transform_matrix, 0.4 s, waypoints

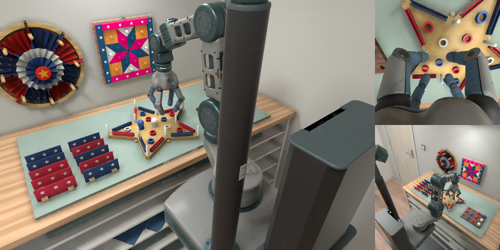R 518 -56 105, 0 0 -100, 83 56 0, 59, tips 0 -39 157, 39 0 157, 0 39 158, -39 0 158. Base. Camera -295 425 630, 68 -49 -55, -59 -81 -1
matrix: -0.561 0.828 -0.001 0.518 0.828 0.561 0.003 -0.056 0.004 0.001 -1.000 0.105; gripper: 0.059; thumb: 0.000 -0.039 0.157; index: 0.039 0.000 0.157; middle: 0.000 0.039 0.158; ring: -0.039 0.000 0.158
base: 0.000 0.000 0.000

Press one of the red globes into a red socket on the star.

matrix: -0.650 0.760 0.002 0.482 0.760 0.650 0.000 -0.206 -0.002 0.002 -1.000 0.102; gripper: 0.058; middle: 0.000 0.040 0.157
